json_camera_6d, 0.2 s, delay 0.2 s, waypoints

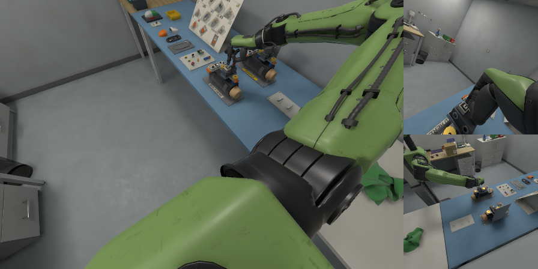R 122 -330 614, -33 37 87, -81 -58 -6, 0, tips 21 44 80, 18 45 123, 6 44 75, -10 40 66. Base. Camera 563, 0 -48 -88
{"arm": {"position": [0.122, -0.330, 0.614], "rotation": [-0.483, 0.721, -0.497, -0.810, -0.584, -0.061], "gripper": 0.000, "thumb": [0.021, 0.044, 0.080], "index": [0.018, 0.045, 0.123], "middle": [0.006, 0.044, 0.075], "ring": [-0.010, 0.040, 0.066]}, "base": [0.000, 0.000, 0.000]}

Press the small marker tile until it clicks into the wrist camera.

{"arm": {"position": [0.124, -0.326, 0.620], "rotation": [-0.485, 0.721, -0.495, -0.809, -0.585, -0.060], "gripper": 0.000, "thumb": [0.021, 0.044, 0.080], "index": [0.017, 0.047, 0.124], "middle": [0.006, 0.044, 0.075], "ring": [-0.010, 0.040, 0.066]}, "base": [0.000, 0.000, 0.000]}
